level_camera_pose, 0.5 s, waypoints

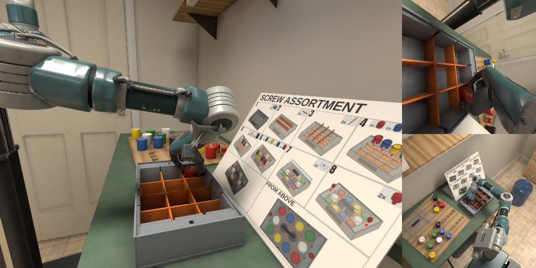R -24 226 490, 19 90 39, -88 -2 48, 27, tips 14 17 124, 16 75 125, 7 45 63, -11 43 56, -22 42 50. Base. Camera 1162, 1 25 97, 100 -3 0
R494556372519590539412498548027t500500500i500500500m500500500r500500500l500500500 B500500500

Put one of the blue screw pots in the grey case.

R489546383520593532416499555029i501503500m500499505r500498504l500498504
